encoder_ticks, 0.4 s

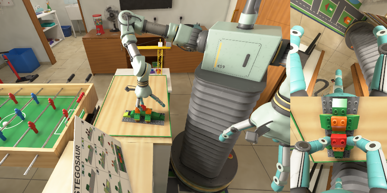R joints -50 117 18 131 -118 60 51, 322 -360 103, 4 1 -100, -99 10 -4, 92, tips 0 -25 147, 21 12 146, -98 57 126. L joints 111 26 -98 81 -110 117 -74, 530 137 340, 0 0 -100, 0 -100 0, 142, tips 0 82 147, 71 -41 147, -71 -41 147. Torso joints 371. Base. Camera 862 31 708, -64 -45 -62, -54 84 -5
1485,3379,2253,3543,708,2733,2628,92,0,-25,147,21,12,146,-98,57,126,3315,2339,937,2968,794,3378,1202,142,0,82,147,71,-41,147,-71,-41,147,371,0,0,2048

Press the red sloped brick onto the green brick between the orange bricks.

1473,3380,2256,3540,701,2727,2634,77,0,-19,145,16,6,143,-97,57,127,3315,2338,937,2967,794,3378,1202,142,0,82,147,71,-41,147,-71,-41,147,371,0,0,2048
